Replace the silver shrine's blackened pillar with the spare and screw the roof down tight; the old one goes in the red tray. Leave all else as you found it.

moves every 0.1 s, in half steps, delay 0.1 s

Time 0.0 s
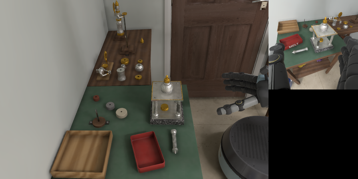C538 R573646410415536538541502591152t500408676i530590678m500590678r470590678e637523446

hold
Ri500503499r500503499
Ri500513494r500513494
Ri500520490r500520490
Ri500528482r500528482
Ri500522485r500522485
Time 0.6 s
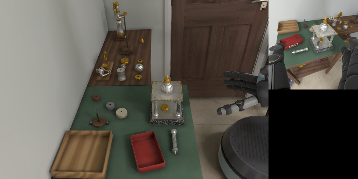C538 R573646410415536538541502591152t500408676i530605672m500590678r470605672e637523446

Ri500515489r500515489
Ri500508494r500508494
hold
hold
R494496505490504501500t500504500m500497500
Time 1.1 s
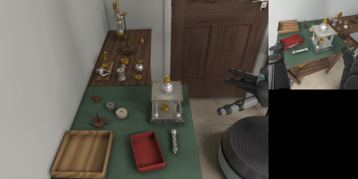C538 R573646410415536538541502591152t500407676i530624657m500590678r470624657e637523446

R487490512473510503500t500507500m500493500
R475482523449522503500t500510500m500490500
R464478532429532504500t500511500m500489500
R455472540418542504500t500510499m500490499
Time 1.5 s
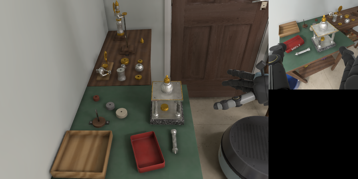C538 R571644412417542537548519586146t500414676i530625657m500583679r470625657e638520451

R451470544416546499500t500508499m500490499
R449468545419550497500t500507499m500490499
R446470545421554495500t500506500m500489500
R446474545425560494500t500507500m500489500
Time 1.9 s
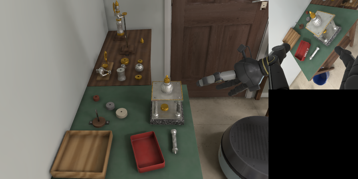C538 R561639420428561533569559542122t500425676i530625657m500570678r470625657e645511468

R445476546430564493500t500507500m500488500
R445480546433566490500t500508500m500488500
R445484546437570489500t500509500m500488500
R445484546441574488500t500509500m500488500
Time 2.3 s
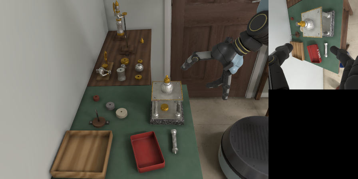C538 R550635429445579525576561475101t500432676i530625657m500556678r470625657e648507480

R446488545444576485500t500509500m500488500
R448490546450580483500t500509500m500488500
R446494548456582480500t500509500m500488500
R445498546460584479500t500509500m500495500
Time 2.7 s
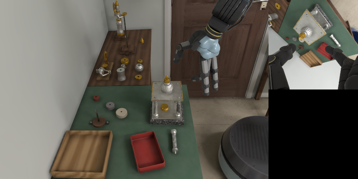C538 R540632438465592516549533419078t500441676i530625657m500542678r470625657e643509487

R446500545464586478500t500510500m500495500
R448504544470586476500t500511500m500497500e427538535
R451510541476586476500t500512500e416550556
R460520536483576478500t500512500e420552563
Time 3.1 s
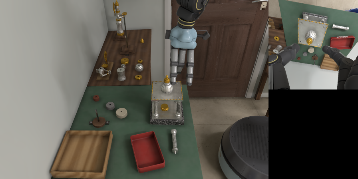C538 R529632447487599506494505400060t500452676i530625657m500535678r470625657e631515493

R474528525490560485500t500504499i500499501m500493499r500499501e442542540
R488526511496538493500t500514497i500496503m500477494r500496503
R496514501t500502500i500499500m500501501r500499500
R500502500500502500500t500505500m500499500
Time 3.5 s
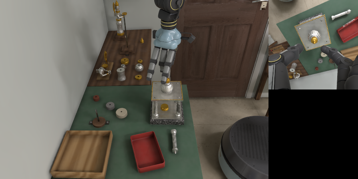C538 R523637452500600500451500413042t500462675i530624658m500527677r470624658e618523502

Rt500498501i500503497m500513503r500503497
Rm500502501
R499510499t500502501
R499526499t500501500m500499500
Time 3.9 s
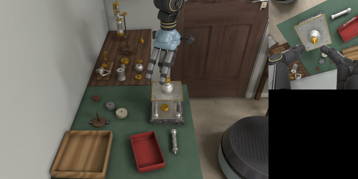C538 R523637452500600500450500413042t500465675i530624657m500530678r470624657e618523502

R499548499t500510498i500498502m500485496r500498502
R499562499t500501500i500501500m500499500r500501500
R499556499t500503499i500500501m500496499r500500501
R500542500t500500501i500501500m500507502r500501500
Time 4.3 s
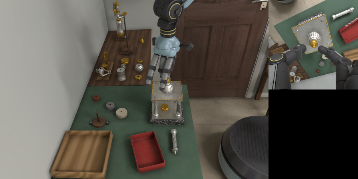C538 R523646452500600500451500413029t500470675i530624657m500522676r470624657e615526501

R501524501t500500501
Rm500504501
R500500500
hold
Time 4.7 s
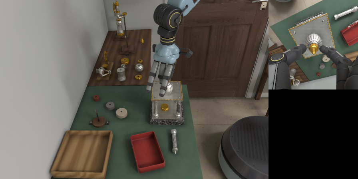C538 R523652452500600500451500413036t500469676i530625657m500528678r470625657e612528501

Rt500501500
Rt500504500m500496500
R500498500500496500500t500508500m500493500
R500498500500490500500t500510500m500490500
R500500500500480500500t500502499m500497499
R501500501500456500500t500506498i500496503m500491497r500496503
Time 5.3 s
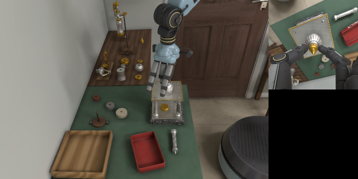C538 R523651452500600500452500412027t500473676i530625657m500524678r470625657e612528501

R501500501500428500500t500509496i500493506m500484494r500493506
R501500501500408500500t500512495i500493506m500480492r500493506
R501500501500402500500t500511496i500492506r500492506
R501500501501402499500t500512496i500492506m500481493r500492506
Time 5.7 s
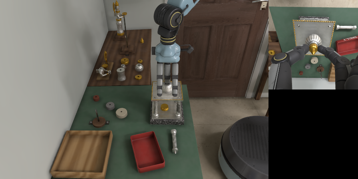C538 R523651452500600500488500401021t500477675i530620661m500521677r470620661e611530507

R501500501501402499500i500492506r500492506
R501500501501400499500i500492505r500492505
R501500501500400500500i500492505r500492505
R501500501500402500500i500492505r500492505
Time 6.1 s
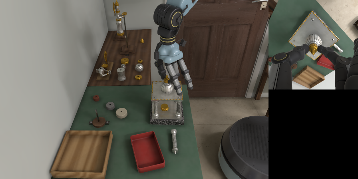C538 R523651452500600500563500422020t500477675i530610668m500521677r470610668e607534514

R503500503500402500500i500492505r500492505
R503502503501402499500
R503502503501402499500
R503502503501404499500
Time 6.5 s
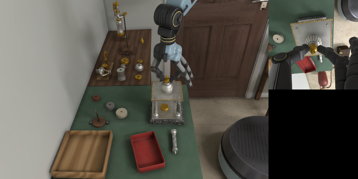C538 R523651452500600500598500482020t500477675i530601674m500520677r470601674e604539523

R503502503499406499500
R503502503499406499500
R503502503500406500500
R503502503501406499500
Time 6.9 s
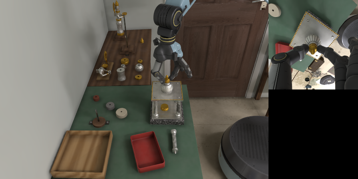C538 R523651452500600499588500548020t500476675i530599675m500519677r470599675e601546530

R503502503501406499500
R501502501501406499500
R503502503500406500500
R503502503501406499500
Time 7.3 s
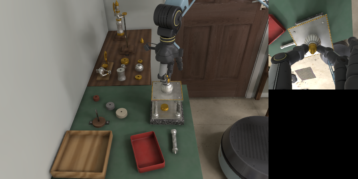C538 R523651452500600500538500592020t500476675i530599675m500519677r470599675e597554536

R503502503501408499500
R501504501501410499500
R503504503501410499500
R503504503501410499500
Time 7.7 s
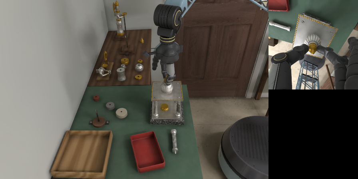C538 R522651452500600500473500596020t500476675i530599675m500519677r470599675e594561541

R503504503501410499500
R503504503501410499500
R503504503501408499500
R503502503501408499500
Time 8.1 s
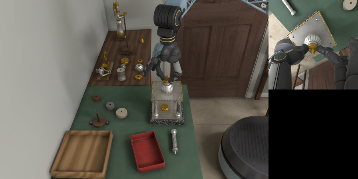C538 R522651452500600500421500561020t500476675i530599675m500519677r470599675e591568544

R503504503500410497500
R503504503500410500500
R503504503500410500500
R501504501501410499500
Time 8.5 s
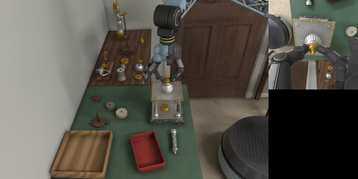C538 R522651451500600500400500500020t500477675i530599675m500520677r470599675e589575546

R500504503501412499500
R500504503501416499500
R500504503501444499500
R500504503
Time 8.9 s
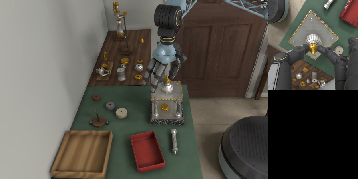C538 R523651451500600500419499441020t500477675i530599675m500521677r470599675e587581548

hold
hold
R500500500500500500500
hold
hold
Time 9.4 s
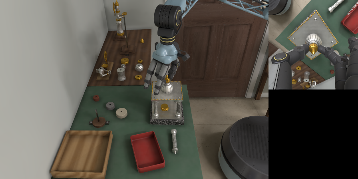C538 R523651451500600500426500433020t500478675i530599675m500521677r470599675e587582548

hold
R500500500500500500500
hold
hold
hold
R500500500500500500500
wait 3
R500502503500504500500t500510496m500484494
R500504503501508499500t500504499m500493498
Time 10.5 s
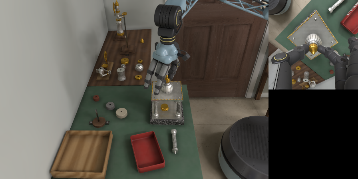C538 R523651451500600500426499433020t500477675i530599675m500521677r470599675e587582548

R500504503501516499500t500499500m500500501
R499504501500528500500m500501500
R500502503500552500500t500499500
R501500501500574500500t500499500m500500499
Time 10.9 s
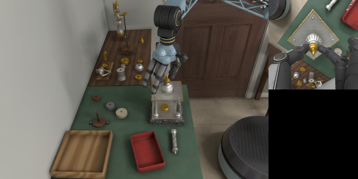C538 R522651452500600500416500445023t500476675i530599675m500523678r470599675e587581547

R500498500500588500500t500498500m500501499
R500498500500590500500t500494500i500506497m500505500r500506497
R501498501500590500500t500494500i500514491r500514491
R500500500499588501500i500514491r500514491
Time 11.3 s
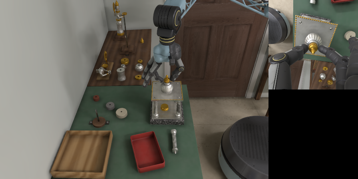C538 R522651452500600500400500504029t500473675i530602673m500525678r470602673e589575546

R501500501499588501500t500498500i500512491r500512492
R500498500500590500500i500513490r500513490
R501498501500590500500i500511491r500510491
R500498500500588500500r500506495
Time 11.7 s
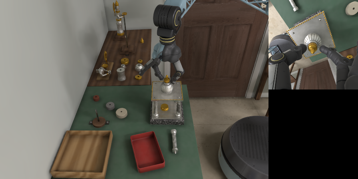C538 R522651452500600500422500563034t500470676i530619662m500528678r470619662e591568544

R501500501500588500500r500505496
R500498500500590500500
R501498499501590501500
R501498501500592503500r500503497
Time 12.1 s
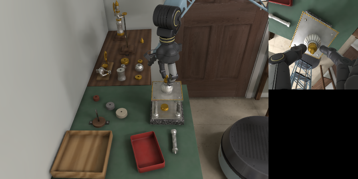C538 R523651452501600500475500597034t500470676i530624657m500528678r470622659e594561540

R503500500499592501500
R500498500500592500500
R500498500500592500500r500503497
R500498500500594500500
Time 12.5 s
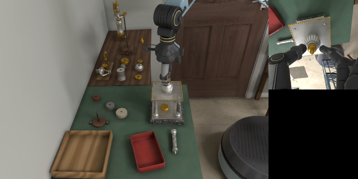C538 R523651452500600500540500592034t500470676i530624657m500528678r470622659e597553536

R501498501500594500500
R500498500500594500500r500504496
R501500499500596500500
R500498500501596501500
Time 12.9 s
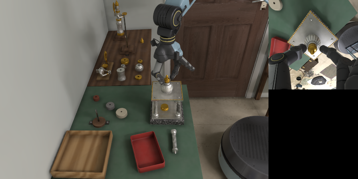C538 R523651452500600500589500546034t500470676i530624657m500528678r470622659e601546530

R500498500501596501500
R499498499500596500500
R500498500499598501500
R500498500500598500500
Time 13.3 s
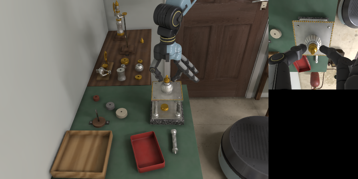C538 R523651452500600500598500479034t500470676i530624657m500528678r470622659e604539522

R501498499500596500500
R499500499500596500500
R500500500500596500500
R500498500500588500500
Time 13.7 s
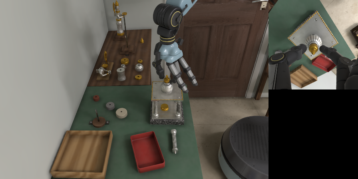C538 R523651452500600500561500421034t500470676i530624657m500528678r470622659e607534515

R500498500500554500500
R500500500500520500500
hold
hold
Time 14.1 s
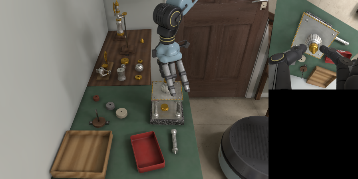C538 R523651452500600500531500405034t500470676i530624657m500528678r470622659e609531510

R500500500500496500500t500501500m500499500r500503498e498504510
R501500501500494500500t500505500m500495500e493508519
R501500501500486500500t500508500m500492500e491514529
R501498501500472500500t500511500m500490500
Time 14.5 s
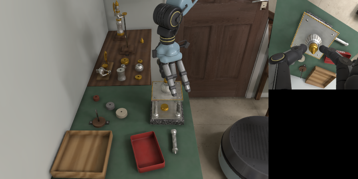C538 R523651452500600500535500406030t500472675i530624657m500525678r470624658e608532512

R500500500500444500500t500502500i500499501m500496499r500499501
R499500501500420500500t500504498i500494505m500492497r500494505
R501502501500406500500t500506497i500493506m500487494r500493506
R501502501500404500500t500508497i500492506m500487495r500492506
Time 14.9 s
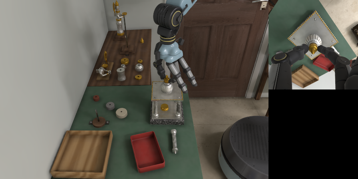C538 R523651452500600500571500430022t500476675i530621660m500521678r470621660e606536517

R501500501500402500500t500509497i500492506m500486495r500492506
R500500503500402500500i500492506m500487496r500492506
R500500503500402500500i500492505r500492505
R501500501501404499500i500492505r500492505
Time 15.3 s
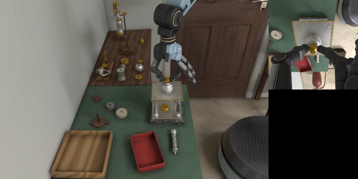C538 R523651452500600500600500493020t500476675i530612667m500520677r470612667e603541525

R501502501501404499500i500492505r500492505
R501502501500406500500i500492505r500492505
R501502501499406499500i500492505r500492505
R501502501501406499500i500493504r500492504
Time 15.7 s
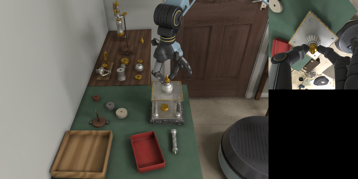C538 R523651452500600500582500557020t500476675i530603673m500520677r470603673e599548532

R501502501501406499500
R501502501500408500500
R501502501499408499500i500499500m500489496r500497501
R501502501500408500500
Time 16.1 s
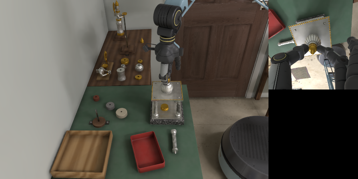C538 R522651452500600500529500596020t500476675i530597676m500519677r470596676e596556538

R501504501501408499500
R503504503501410499500i500498501
R501504501501412499500
R503504503500412500500
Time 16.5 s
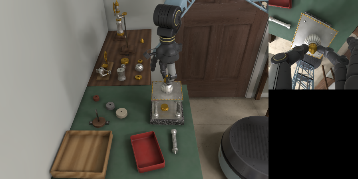C538 R522651452500600500464500593020t500476675i530596676m500519677r470594676e593564542

R501504501500410500500
R501504501501410499500
R501504501501410499500
R501504501501412499500
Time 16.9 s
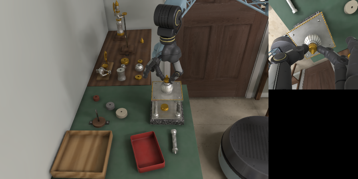C538 R522651452500600500416500554020t500476675i530595677m500519677r470594676e590571545

R501504501499412499500e487540512
R501504501501410499500
R500504503501410499500
R501504501501410499500
